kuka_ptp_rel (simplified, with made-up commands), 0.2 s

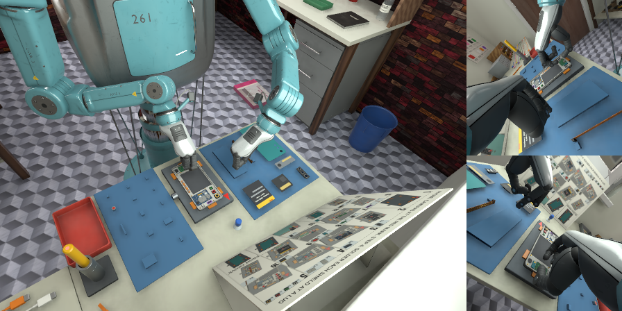R joints 6 13 -52 117 -24 -85 57, 344 -59 33, 0 0 -100, 100 -10 0, 7, tips 18 31 106, 18 62 108, 7 44 72. L joints 40 25 -51 89 66 -66 -46, 440 65 51, 0 0 -100, -9 100 0, 0, tips 21 -44 80, 17 -47 124, 6 -44 74. Torso joints 320. Base. Camera 761 -257 641, -47 42 -77, 58 81 9

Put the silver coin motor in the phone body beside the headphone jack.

R: PTP_REL {A1 -0.71, A2 6.36, A3 2.98, A4 4.16, A5 4.79, A6 1.86, A7 -1.03}
R: GRIP(5.1)
